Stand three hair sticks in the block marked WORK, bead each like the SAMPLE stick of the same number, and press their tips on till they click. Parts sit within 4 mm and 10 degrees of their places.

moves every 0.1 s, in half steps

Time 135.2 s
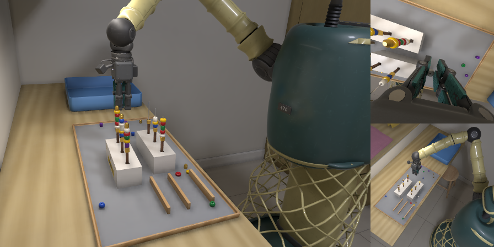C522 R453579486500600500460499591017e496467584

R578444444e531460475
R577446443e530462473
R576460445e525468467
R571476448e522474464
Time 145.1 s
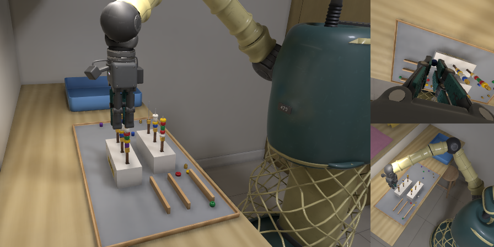C522 R465566423499600499460500591014e500466531

R537490596e513460588
R540506601e510466589
R540508601e513470588
R542508602e514474588
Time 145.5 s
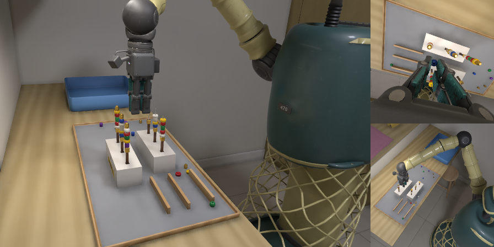C522 R473566444499600499460500591014e503458550

R540508601e517478587
R537510596e518482583
R534510585e516488574
R528510567
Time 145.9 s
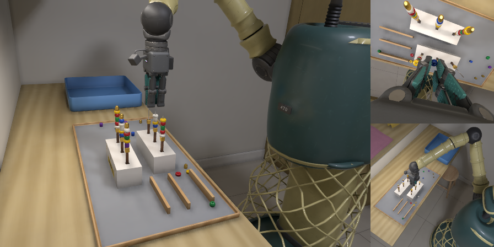C522 R481568465499600499460501592014e507454569

R521510549
R510512527
R502510509
R500508500
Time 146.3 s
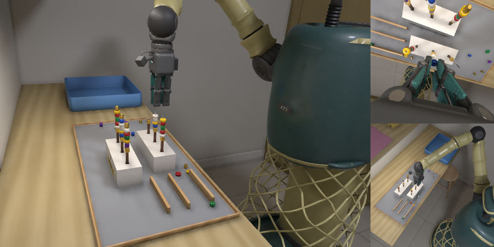C522 R484570472500600500460500591014e508453574

hold
R500502500
R500500498
hold
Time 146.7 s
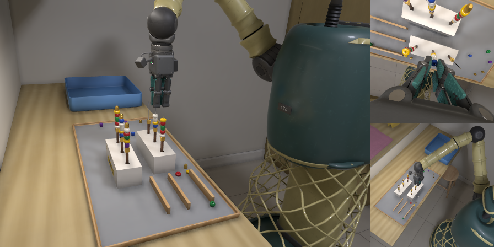C522 R484571471500600500460500592014e508453573

hold
hold
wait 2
R500502498
R500504498
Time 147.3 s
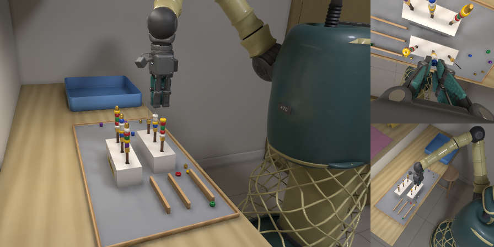C522 R484571471500600500460500591014e508453573

R500506500
R502506500
R502506500
R500508500
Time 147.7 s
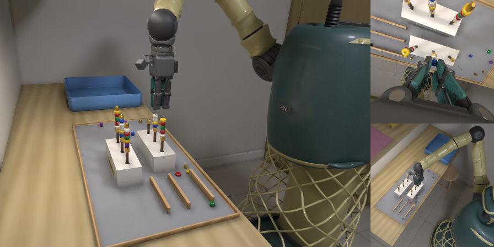C522 R484572471500600500460500591014e508454572

R500510500
R500510500
R500510498
R500510498
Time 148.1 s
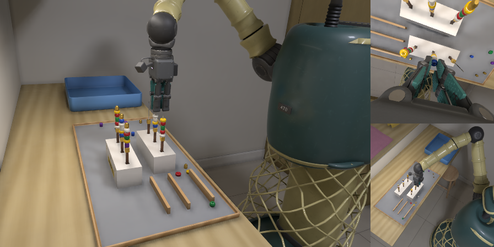C522 R484574471500600500460500591014e507454571

R500510500e492508500
R502510500
R502510500
R500508500500500500515
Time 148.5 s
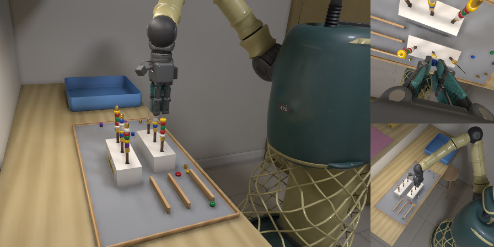C522 R484577471500600500460500592014e506455571

hold
hold
hold
R502500499
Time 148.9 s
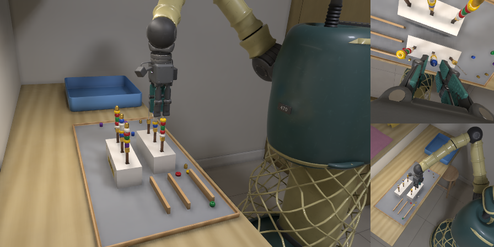C522 R484577471500600500460500592029e506455571

hold
hold
hold
R500492500
R500482502500500500503
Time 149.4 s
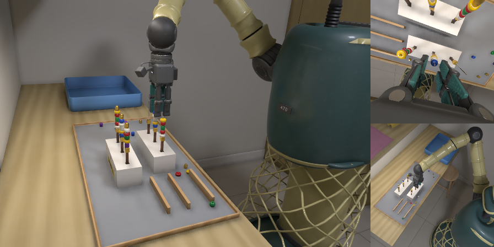C522 R484577471500600500460500591029e506455571

R492460506
R481446516
R456460536e499508551
R434486557e485524560
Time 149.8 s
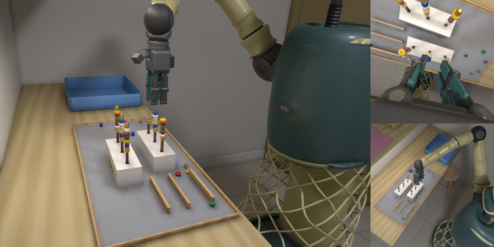C522 R479568475500600500460500592032e508454578

R421504568e481528559
R419510568e482530553
R423520565e482532547
R426532564e479534540
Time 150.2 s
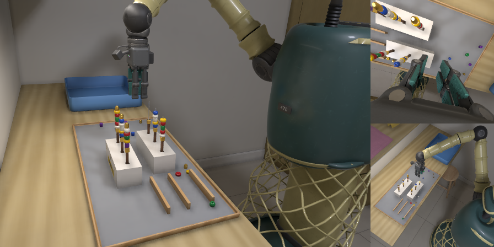C522 R462570490500600500460501592032e504461591

R429546560e475536533
R431556561e474540528
R434560557e473540524
R434560555e474540522
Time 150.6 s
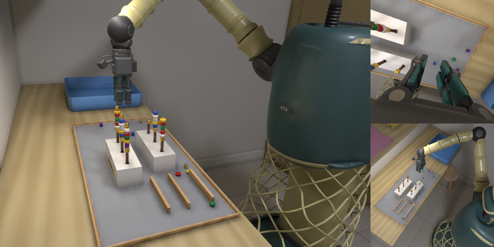C522 R447581503500600500460501592032e498470598

R434560555e474542520
R434560555e475542518
R434558555e475542516
R435556553e475544516
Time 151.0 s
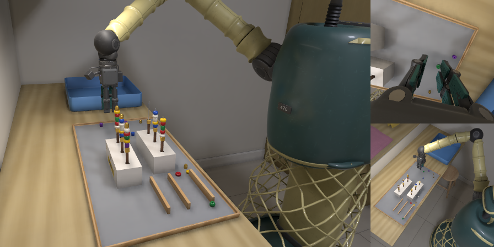C522 R432594515501600500460500591032e492479602

R440554551e478542515
R447550546e481538512
R458538537e486530507
R469526525e489522503
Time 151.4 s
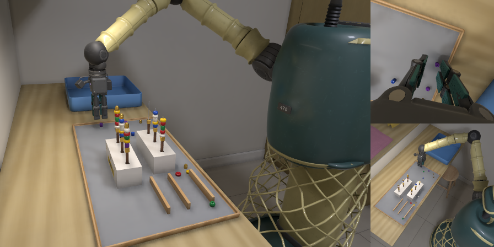C522 R420605525501600500460500592032e488488605

R482514514
R492506506
R498502501
R500502498
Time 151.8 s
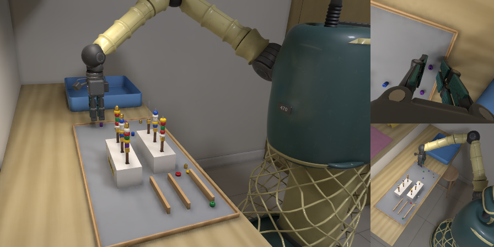C522 R418607527500600500460500592032e487490606

hold
hold
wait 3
R502504500500500500492
R502512500
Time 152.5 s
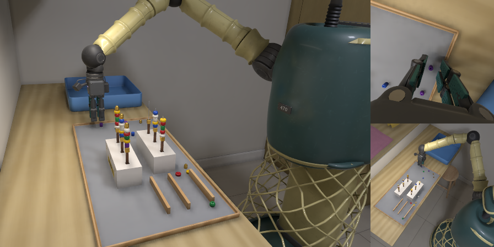C522 R418608527500600500460500592032e487490605

R500522500
R500530500
R502530500
R502522500
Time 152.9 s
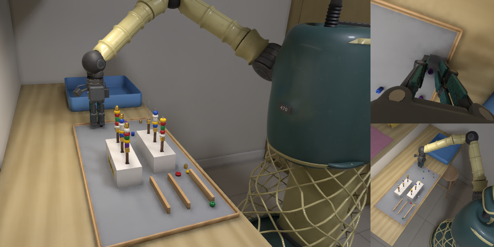C522 R418614527500600500460500592024e485492604

R500512500
R500506498e496508501
hold
R502502500
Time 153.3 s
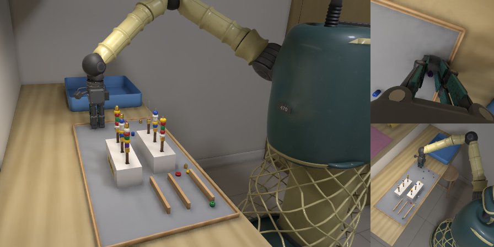C522 R418616527500600500460500592024e484493604

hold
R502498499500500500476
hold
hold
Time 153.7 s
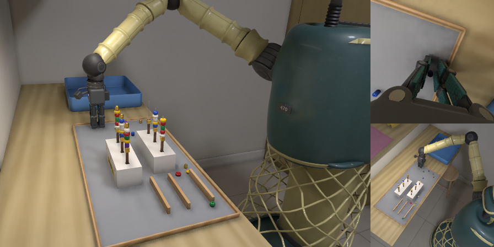C522 R418616527500600500460500592012e484493604

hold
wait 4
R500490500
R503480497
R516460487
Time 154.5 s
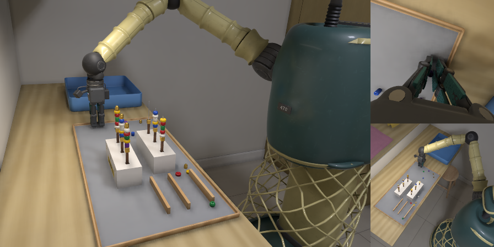C522 R418614527500600500460500592012e485492604

R529442476e520468503
R547432461e523460498
R562434450e525454490
R570436444e525452484
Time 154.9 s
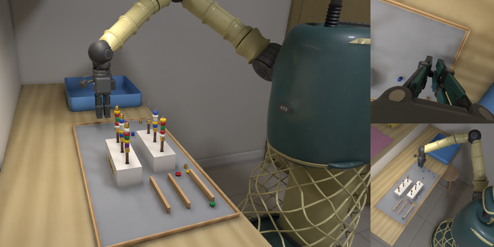C522 R425603521499600500460500592012e490483604

R571436442e525454482
R572436444e525456482
R572436444e525458482
R571436440e526456478
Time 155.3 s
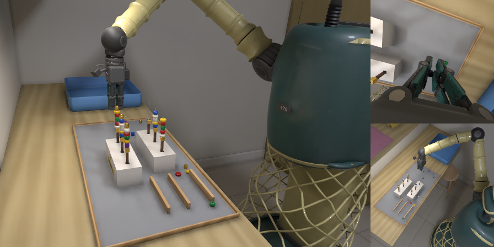C522 R443587508499600500460500592012e496473600

R571438440e525458473
R571436440e527458474
R571438442e528460472
R568448443e526464472
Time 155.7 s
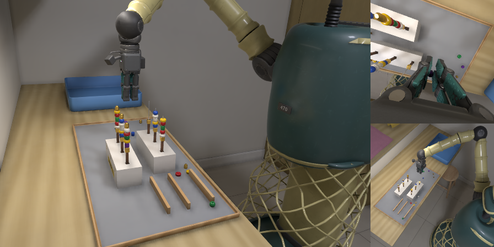C522 R458574495499600500460500592012e502463594

R565462447e521470468
R555480454e514478470
R539496467e505488474
R523506481
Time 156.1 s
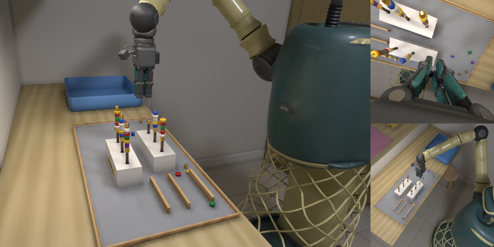C522 R470569486499600500460500592012e506458587

R508508494
R500506498
R500504500
hold
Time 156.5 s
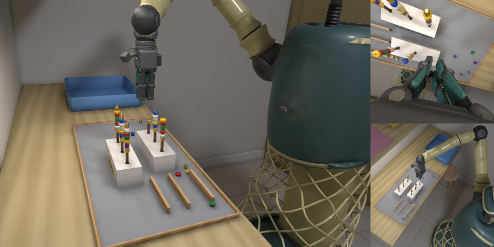C522 R471570485500600500460500592012e506458586

hold
R500500500
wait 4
R500502500
R500504500
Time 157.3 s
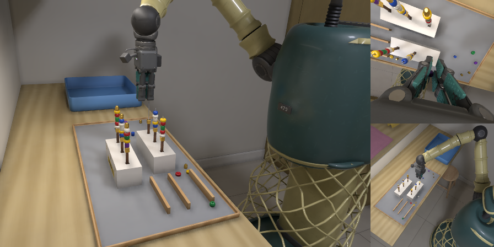C522 R471571485500600500460500592012e505458586

R500508498
R500508498
R500506500
R502506500
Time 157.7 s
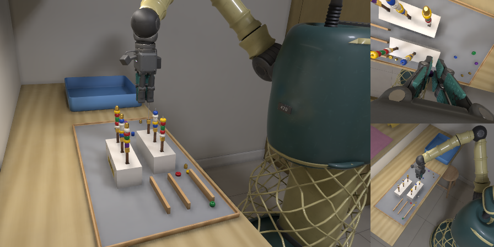C522 R470572485500600500460500592012e505458586

R502508500
R500508498
hold
hold
hold
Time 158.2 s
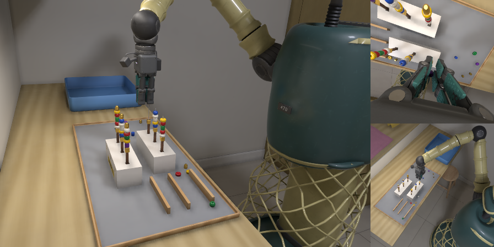C522 R471574485500600500460500592012e505459585

R502504500
R500512500
R500522498
R500530498e486512490
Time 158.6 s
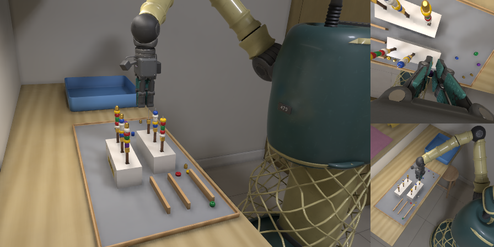C522 R471577485500600500460500592012e504459584

R502540499e484514490
R502546500e483514485
R500542500e485512486
R500532500e489510487
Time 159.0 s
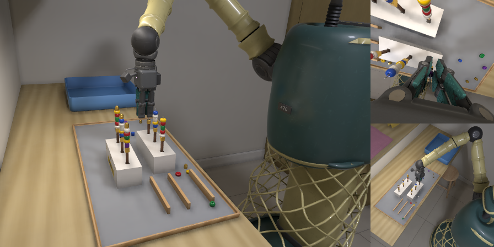C522 R471585485500600500460500591012e500462581

R500520500e494506492
R500510500500500500517
hold
hold
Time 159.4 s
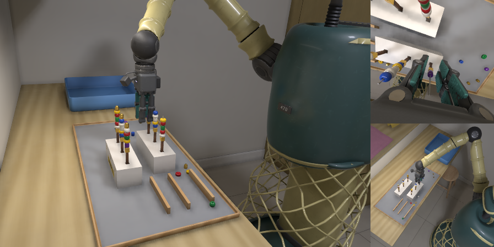C522 R471588485500600500460500591029e499463580

hold
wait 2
R502492499
R502478499
R502452499
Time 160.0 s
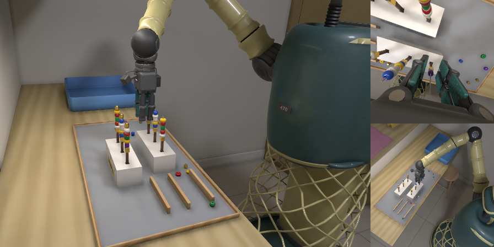C522 R471586485500600500460500591029e500462581

R502426499500500500508e525482525
R506406493e530478528
R514404485500494500500e530476520
R536436464500466500500e511490499
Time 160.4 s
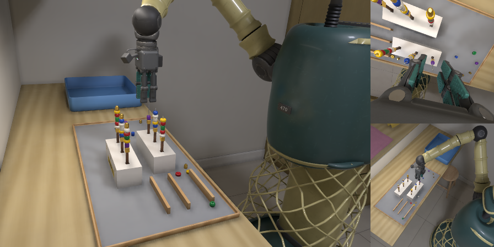C522 R472568483500600500458500591037e506457586

R558474443500434500500e485508478
R566504434502418500500e470520463
R566512436500414500500e467524461
R568514437500414498500e466528456
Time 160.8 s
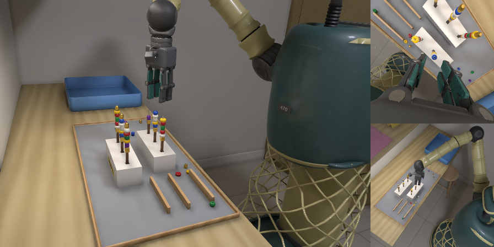C522 R485566470499600500416499555037e502460580

R566514436500414498500e467528450
R567520433499414498500e466530446
R564528434499416498500e467532442
R555552446498428500500e466536438
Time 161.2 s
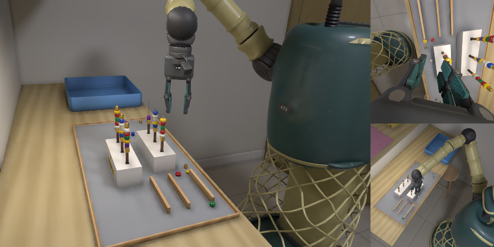C522 R499570457500600501400500494037e495466567

R546578456498442500500e464542437
R539594462498460500500e469542434
R533602467498476500500e475540430
R527598474498488500500e480536435
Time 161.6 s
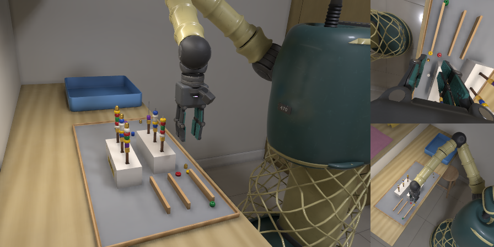C522 R508589448500600500408500462037e489474552

R521590481e484534440
R513576489500498500500e487530455
R505556497500500500500
R500534500
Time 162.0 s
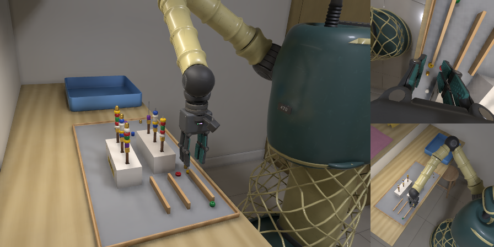C522 R511605445500600501409500459037e486481542

R500516502
R500508500
R500506500
hold
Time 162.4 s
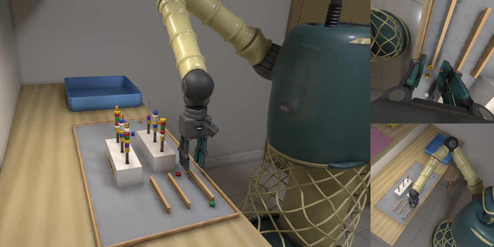C522 R511608445500600500408500460037e486482541

hold
hold
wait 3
R502504500500500500487
R502512500
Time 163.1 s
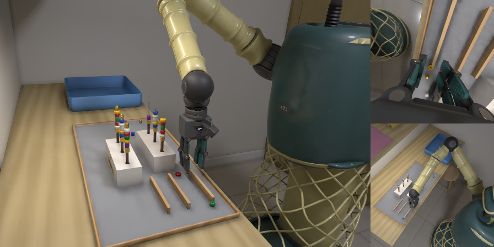C522 R511608445500600500408500460027e486482541

R500522500
R500530498
R500528498e493516488
R500522500
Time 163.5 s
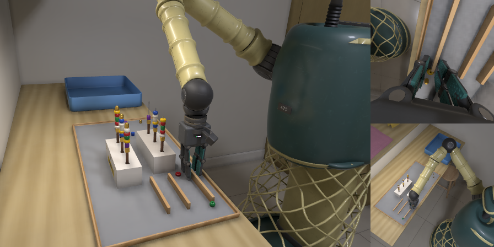C522 R511614445500600500408500460024e485484538

R500514500
R502508500
R500504500
hold
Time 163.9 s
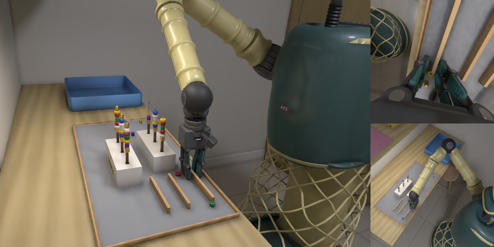C522 R511616445500600500408500460024e484485537

R500500500
R500498500500500500476
hold
R500500500
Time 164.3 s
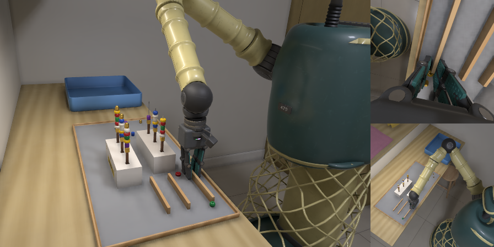C522 R511616445500600500408500460017e484485537

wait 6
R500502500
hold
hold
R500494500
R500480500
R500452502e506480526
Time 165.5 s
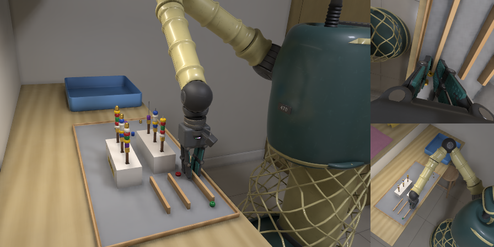C522 R511614445500600500408500460017e485484538

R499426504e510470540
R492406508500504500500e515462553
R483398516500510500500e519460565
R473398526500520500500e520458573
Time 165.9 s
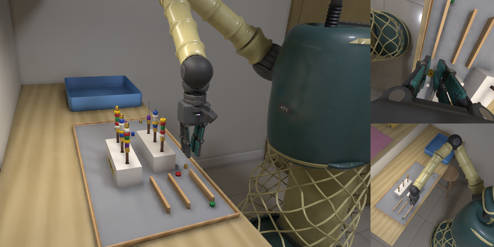C522 R509595447500600499407500463018e488477549

R462402536500528498500e522460576
R459402539502532499500e524462576
R456408542502536500500e527466573
R448428551502544500500e527472573
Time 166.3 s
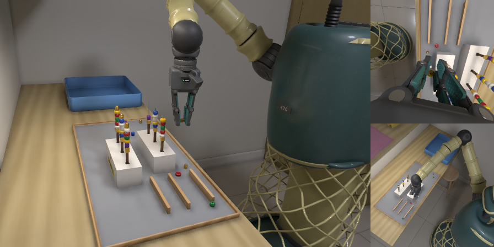C522 R501575456500600499401500485017e493469566

R437452562502554500500e523478572
R426476572502562500500e519486571
R421494575500566500500e518492567
R424502571500564500500e516496558
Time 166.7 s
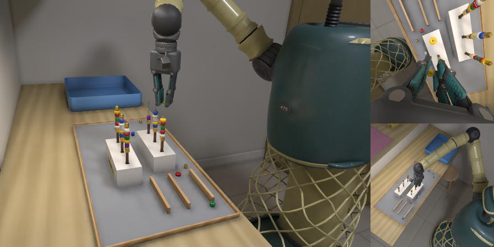C522 R485568471500600499404501529017e497466582

R429500567502558500500e515496547
R443502553502538500500e509500537
R459506539501518502500e503506530
R478508523
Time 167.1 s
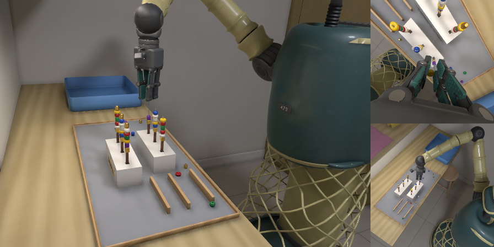C522 R473569482500600499417501556016e499466591

R492508508
R500506500
R500504498
R500502498
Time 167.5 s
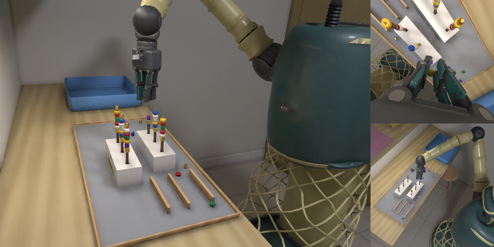C522 R472570484500600500417500556016e499467592

hold
hold
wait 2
R500500498
R502502499
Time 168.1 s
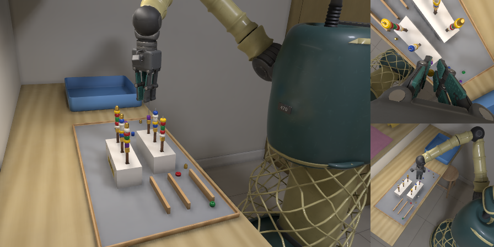C522 R472570483500600500417500556016e499467591

R502504499
R500506498
R500506498
R500506500
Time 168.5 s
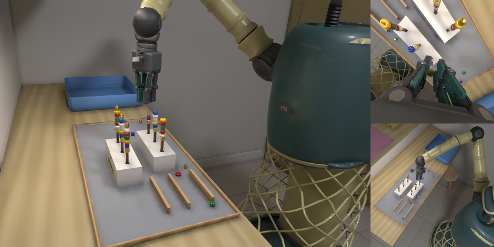C522 R472572483500600500417500556016e498467591

R502506500
R502508500
R500508500
R500506498
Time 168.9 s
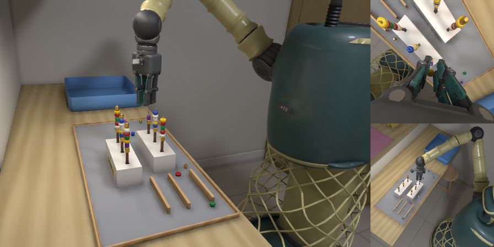C522 R472573483500600500417500556016e498467591

hold
hold
hold
R500502500
R500508500
